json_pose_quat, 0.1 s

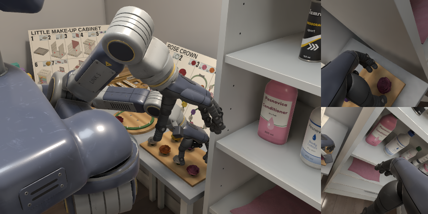R 300 -211 337, 0 0 -100, 91 -42 0, 96, tips 15 -12 123, 21 106 124, 4 106 125, -13 107 122, -28 104 102. L 520 -91 70, -1 0 -100, -83 56 1, 62, tips 15 -9 124, 23 -85 126, 6 -85 125, -10 -40 66, -22 -39 59. Base. Camera -132 -530 678, 66 59 -48, 67 -75 0
{"right": {"position": [0.300, -0.211, 0.337], "rotation": [0.001, 0.844, 0.536, -0.001], "gripper": 0.096, "thumb": [0.015, -0.012, 0.123], "index": [0.021, 0.106, 0.124], "middle": [0.004, 0.106, 0.125], "ring": [-0.013, 0.107, 0.122], "little": [-0.028, 0.104, 0.102]}, "left": {"position": [0.520, -0.091, 0.070], "rotation": [0.001, 0.468, -0.884, -0.003], "gripper": 0.062, "thumb": [0.015, -0.009, 0.124], "index": [0.023, -0.085, 0.126], "middle": [0.006, -0.085, 0.125], "ring": [-0.010, -0.040, 0.066], "little": [-0.022, -0.039, 0.059]}, "base": [0.000, 0.000, 0.000]}

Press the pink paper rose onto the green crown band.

{"left": {"position": [0.520, -0.090, 0.070], "little": [-0.021, -0.039, 0.059]}}
